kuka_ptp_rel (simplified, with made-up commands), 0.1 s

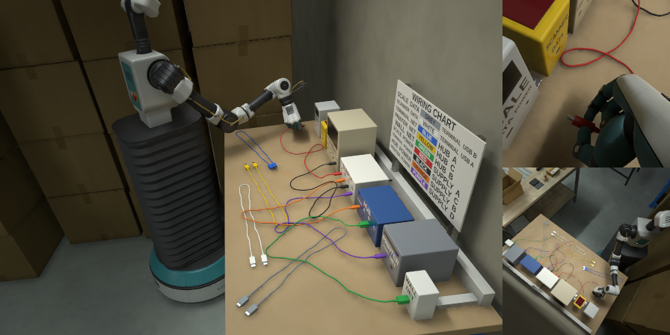R joints 36 1 74 -24 -104 121, 563 -325 898, 42 10 -90, -47 -82 -31, 1, tips 18 34 106, 18 57 108, 6 45 63, -10 43 56, -22 42 51. Torso joints 370. Base. Camera -423 -1504 1658, 42 73 -53, 83 -55 -10

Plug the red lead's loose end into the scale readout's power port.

PTP_REL {A1 0.97, A2 0.39, A3 -3.07, A4 0.28, A5 2.53, A6 0.89}
GRIP(0.0)
